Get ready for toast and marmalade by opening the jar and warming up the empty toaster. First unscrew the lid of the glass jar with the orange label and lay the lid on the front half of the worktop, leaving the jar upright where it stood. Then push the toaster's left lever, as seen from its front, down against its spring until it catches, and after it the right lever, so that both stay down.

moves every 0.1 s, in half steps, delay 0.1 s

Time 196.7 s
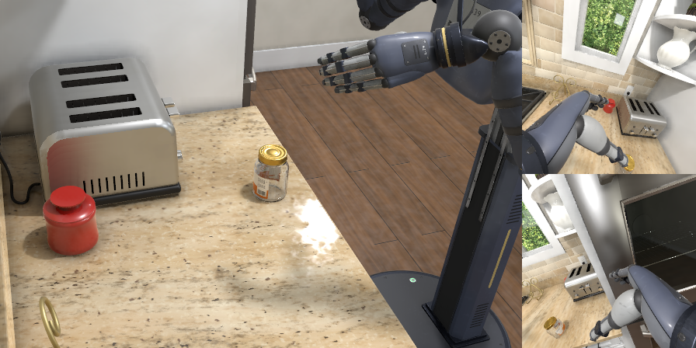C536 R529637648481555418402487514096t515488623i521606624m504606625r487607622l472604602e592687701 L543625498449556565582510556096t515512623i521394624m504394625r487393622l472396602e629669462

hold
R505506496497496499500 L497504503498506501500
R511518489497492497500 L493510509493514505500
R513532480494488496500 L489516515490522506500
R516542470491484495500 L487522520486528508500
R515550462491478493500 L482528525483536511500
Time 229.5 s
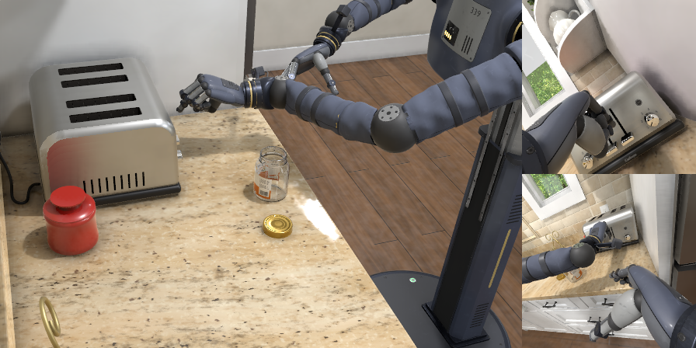C536 R541702610513555418401500485096t515487623i521606624m504606625r488607622l473602604e612672714 L469695576423562485560579512000t521456580i517453624m506457574r490460567l477461560e573674525

L559416502e498482458
L548430502e499484470
L536452503e500488483
L520472501
L509488501
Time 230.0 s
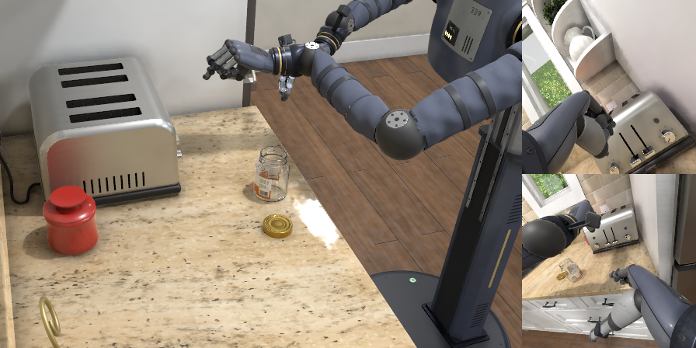C536 R541702610513555418401500485096t515487623i521606624m504606625r488607622l473602604e612672714 L482676577423562485560579512000t521456580i517453624m506457574r490460567l477461560e573670515

hold
hold
Li500499500
L500500500t500499507i499490503m500500504
Lt498507527i497471505m499499520r500501513l501502505
Lt496530543i498454503m498478542r499492537l501500526
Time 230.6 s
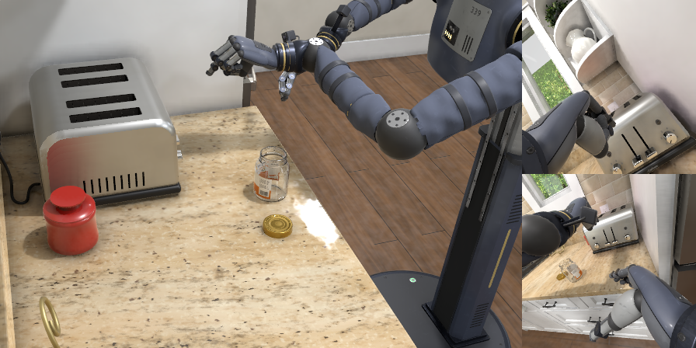C536 R541702610513555418401500485096t515487623i521606624m504606625r488607622l473602604e612672714 L484675577423562485560579512000t521455584i517449625m506457577r490460567l477461560e573670515

Lt494553535i503454498m498445545r497456553l497475546
Lt496548518i506468496m499446530r498439542l493440539
Lt498531501i505482496m500462509r499447518l492440518
Lt500512498m500481500r500472502l498458496
Lr500486498l500484493
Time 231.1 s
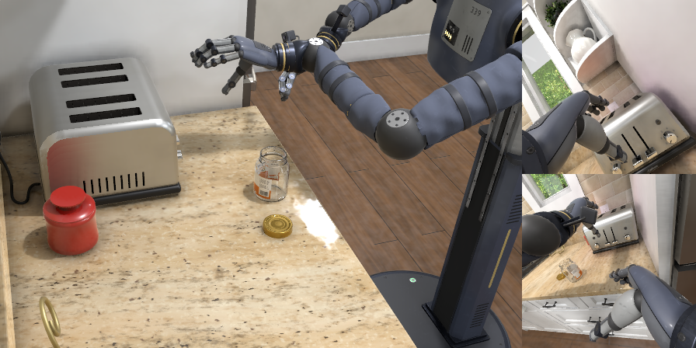C536 R541702610513555418401500485096t515487623i521606624m504606625r488607622l473602604e612672714 L483675577423562485560579512096t515510624i520397625m504401625r488403623l471406607e573670515

Ll501493496
Ll500495497
hold
hold
hold
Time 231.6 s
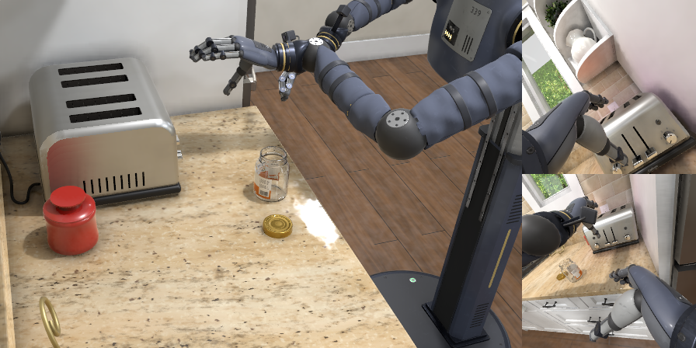C536 R541702610513555418401500485096t515487623i521606624m504606625r488607622l473602604e612672714 L484675577423562485560579512096t515512623i521394624m504394625r488393622l472396602e573670515

hold
hold
hold
hold
hold
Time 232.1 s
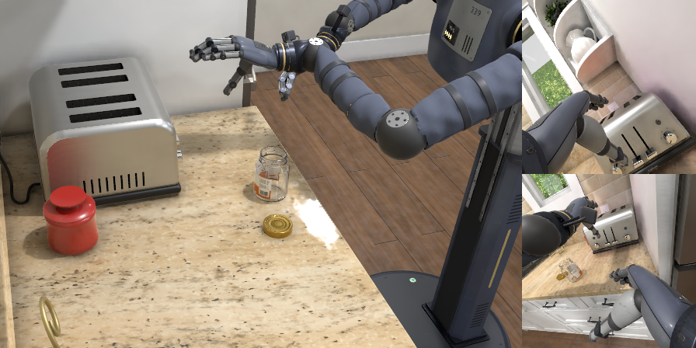C536 R541702610513555418401500485096t515487623i521606624m504606625r488607622l473602604e612672714 L484675577423562485560579512096t515512623i521394624m504394625r488393622l472396602e573670515

hold
hold
hold
hold
hold
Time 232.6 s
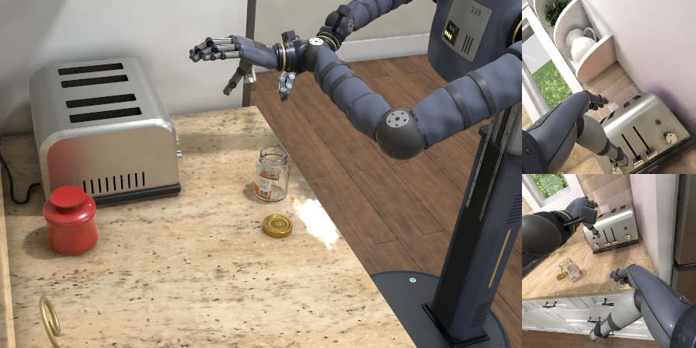C536 R541702610513555418401500485096t515487623i521606624m504606625r488607622l473602604e612672714 L484675577423562485560579512096t515512623i521394624m504394625r488393622l472396602e573670515

done
